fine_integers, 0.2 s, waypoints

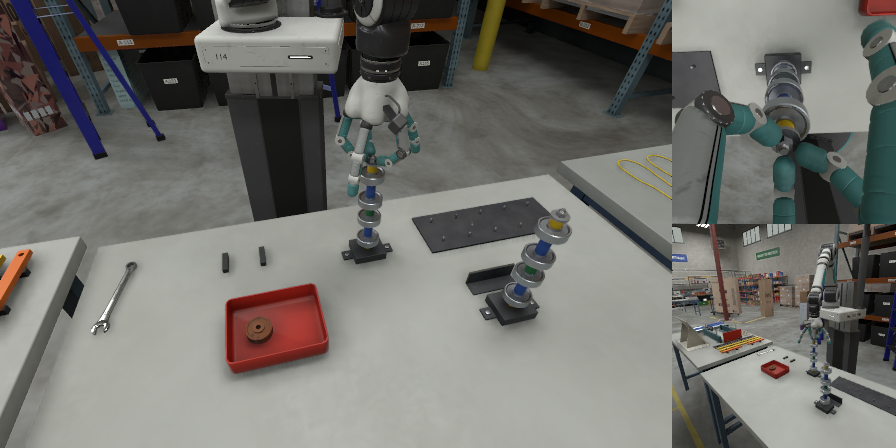R 454 300 239, 0 -1 -100, -63 -78 1, 19, tips 0 -17 132, 90 -29 145, 10 14 132, -11 15 132, -90 -29 144. Base. Camera 999 274 575, -74 -6 -67, -7 100 -1
45404,30013,23906,29543,-10489,-6,1850,0,-1662,13239,8964,-2915,14513,1022,1376,13241,-1050,1461,13207,-8987,-2931,14448,0,0,0

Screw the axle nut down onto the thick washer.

45395,30002,23913,29542,-10488,-7,2153,0,-1780,13239,10264,-3315,13713,1132,1502,13253,-1135,1585,13218,-10387,-3431,13648,0,-3,-1
